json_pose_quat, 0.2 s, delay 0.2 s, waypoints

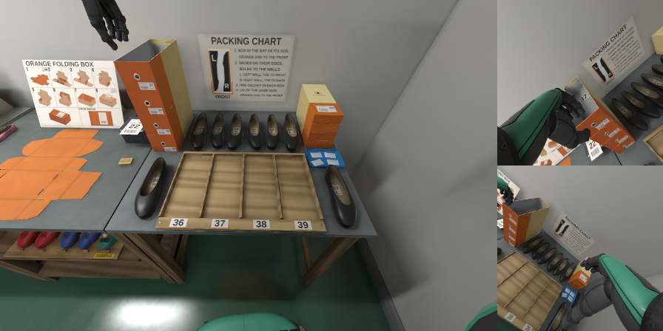R 479 -132 614, 0 0 -100, 100 0 0, 96, tips 15 -12 123, 21 106 124, 4 106 125, -13 107 122, -28 104 102. L 710 282 423, 21 -2 -98, -95 22 -21, 29, tips 15 -24 124, 21 -68 126, 4 -68 125, -12 -68 122, -28 -70 109. Base. Head -5 41. Camera 121 -7 539, 70 -6 -71, -8 -100 1
{"right": {"position": [0.479, -0.132, 0.614], "rotation": [0.001, -0.707, -0.707, 0.001], "gripper": 0.096, "thumb": [0.015, -0.012, 0.123], "index": [0.021, 0.106, 0.124], "middle": [0.004, 0.106, 0.125], "ring": [-0.013, 0.107, 0.122], "little": [-0.028, 0.104, 0.102]}, "left": {"position": [0.710, 0.282, 0.423], "rotation": [0.077, -0.620, 0.778, -0.071], "gripper": 0.029, "thumb": [0.015, -0.024, 0.124], "index": [0.021, -0.068, 0.126], "middle": [0.004, -0.068, 0.125], "ring": [-0.012, -0.068, 0.122], "little": [-0.028, -0.070, 0.109]}, "base": [0.000, 0.000, 0.000], "head": [-0.080, 0.711]}

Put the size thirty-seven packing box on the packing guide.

{"right": {"position": [0.478, -0.132, 0.614], "rotation": [0.000, -0.707, -0.707, 0.000]}, "left": {"position": [0.762, 0.288, 0.385], "rotation": [0.098, -0.600, 0.789, -0.088], "gripper": 0.026, "thumb": [0.015, -0.026, 0.124], "index": [0.021, -0.067, 0.126], "middle": [0.004, -0.067, 0.125]}}
